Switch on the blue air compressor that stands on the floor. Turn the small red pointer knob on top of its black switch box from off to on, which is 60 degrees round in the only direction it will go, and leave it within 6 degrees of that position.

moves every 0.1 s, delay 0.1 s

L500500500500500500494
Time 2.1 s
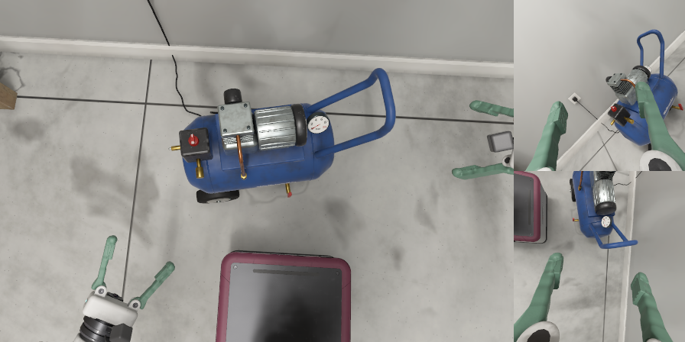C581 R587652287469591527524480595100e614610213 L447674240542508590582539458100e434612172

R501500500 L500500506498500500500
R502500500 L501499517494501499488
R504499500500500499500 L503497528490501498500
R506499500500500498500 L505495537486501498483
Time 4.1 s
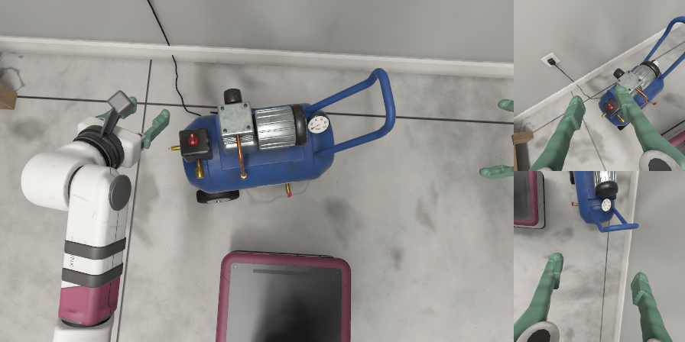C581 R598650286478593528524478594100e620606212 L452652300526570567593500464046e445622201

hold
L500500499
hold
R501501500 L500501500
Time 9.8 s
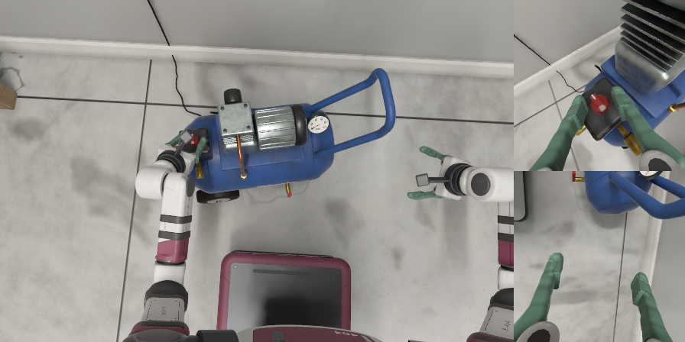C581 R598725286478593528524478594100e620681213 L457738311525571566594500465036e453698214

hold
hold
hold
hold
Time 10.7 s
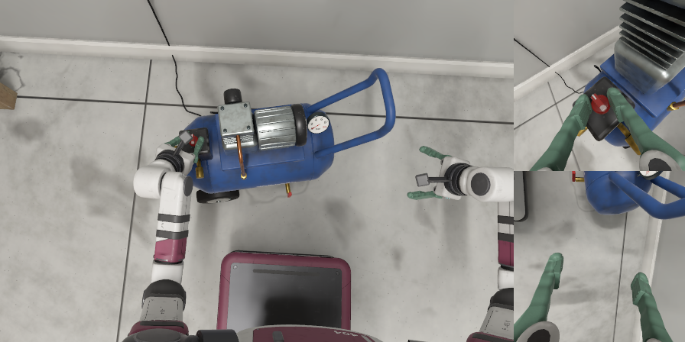C581 R598725286478593528524478594100e620681213 L457738311528571565592500461025e452698214

L501500499500516500500
L501500499500517500500
L501500499500517500500
L501500499499517500500
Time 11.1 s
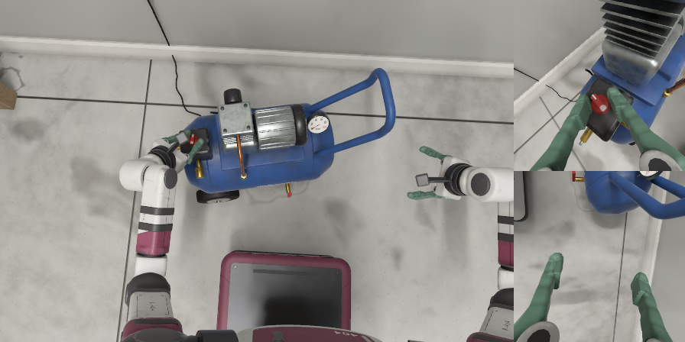C581 R598725286478593528524477594100e620681213 L457738311542570557580500440025e444695218

L501500499499517500500
L501500499500517500500
L501500498500517500500
L501500498499517500500
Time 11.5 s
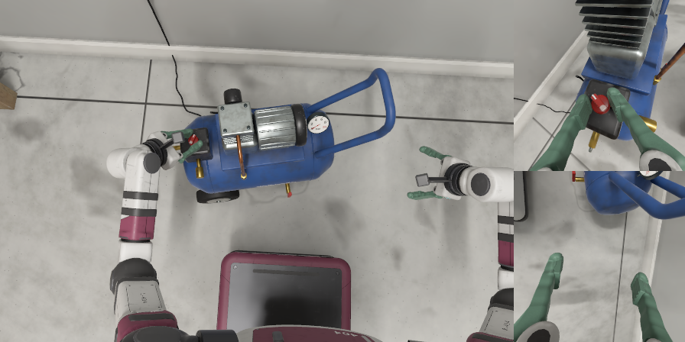C581 R598725286478593528524477594100e620681213 L457738311556570544561501421025e438691225

L501500498499517500500
L501501498499516500500
L501501498499516500500
L501501498499517500500
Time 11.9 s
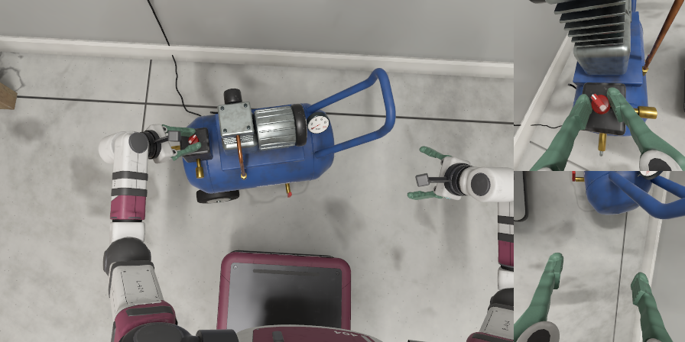C581 R598725286478594528524477594100e620681212 L457738311565571528539501408025e436685235

L501501498499517501500
L501501498499513501500
L501501498499509500500
L502500498499505500500
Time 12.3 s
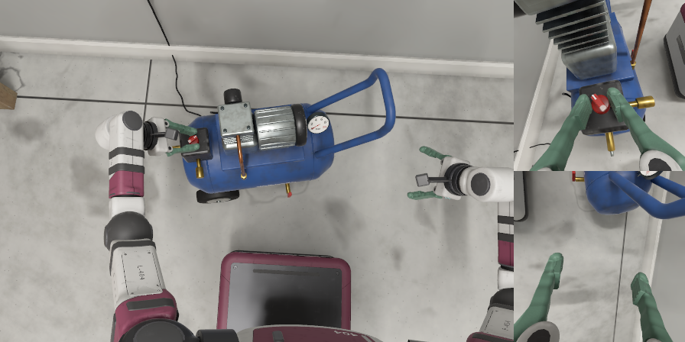C581 R598725286478594528524478594100e620681212 L458738310569571513517501402025e438678246

hold
hold
hold
L501500498500501500515
hold
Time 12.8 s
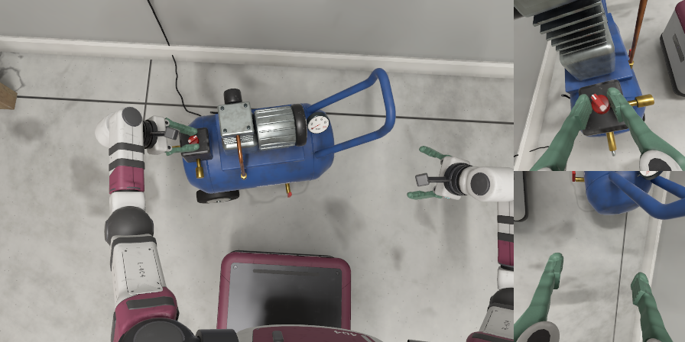C581 R598725286478594528524478595100e620681213 L458738310570571511515501401025e439677249

hold
hold
hold
hold
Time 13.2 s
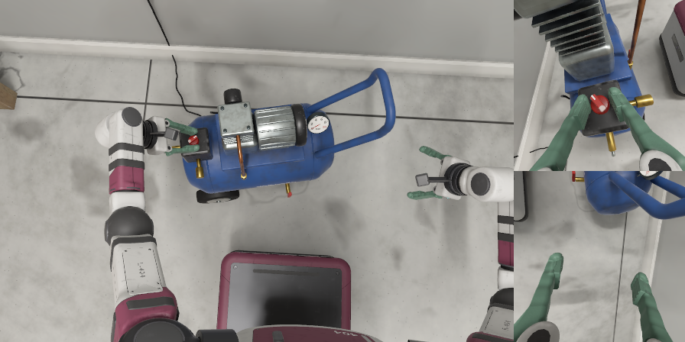C581 R598725286478593528524477594100e620681213 L458737310570571511514501401032e439677249

hold
hold
L498497500500500500512
L493490499
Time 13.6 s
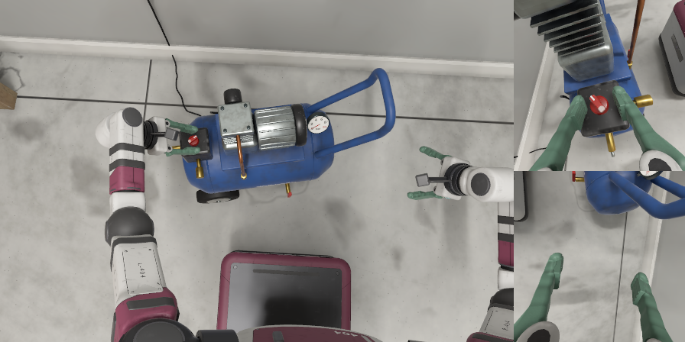C581 R598725286478593528524478594100e620681212 L458737310570571510514500401042e439677249

L485482498499500500520
L478473497
L475467496500500500518
L474465496
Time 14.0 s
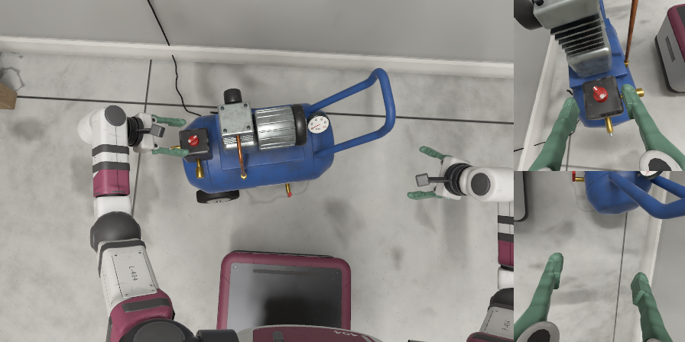C581 R598725286478593528524478594100e620681213 L450728309570571510514500401066e433675246

L476469496500500499515
L482476497
L489485499
L495494500
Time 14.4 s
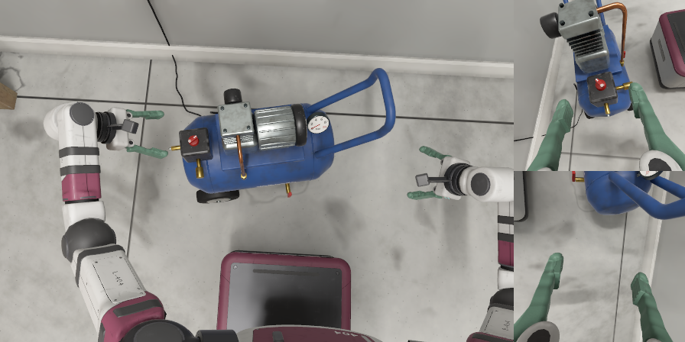C581 R598725286478593528524477594100e620681213 L441716307570571510515500401084e423670243

hold
hold
hold
hold
hold
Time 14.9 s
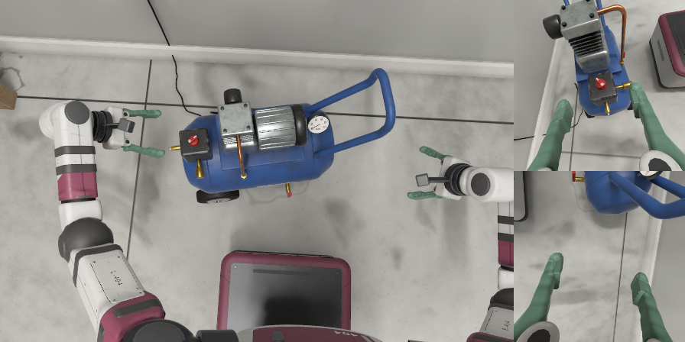C581 R598725286478593528524478594100e620681213 L440715307570571510514500401084e423669243

hold
hold
hold
hold
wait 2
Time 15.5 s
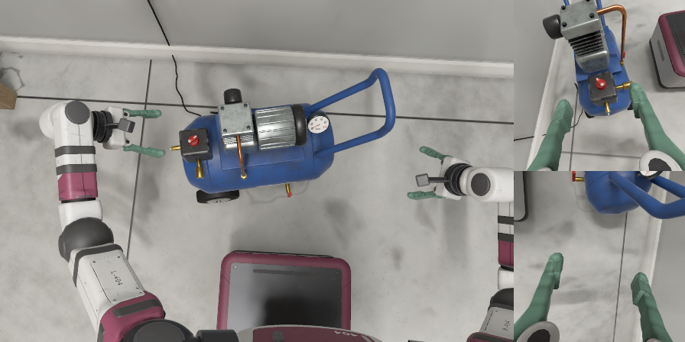C581 R598725286478593528524478594100e620681212 L440715307570571510514500401084e423669243

hold
hold
hold
hold
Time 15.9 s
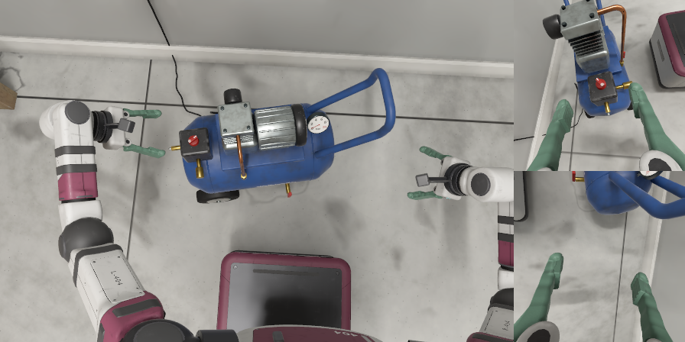C581 R598725286478593528524478594100e620681212 L440715307570571510514500401084e423669243

done
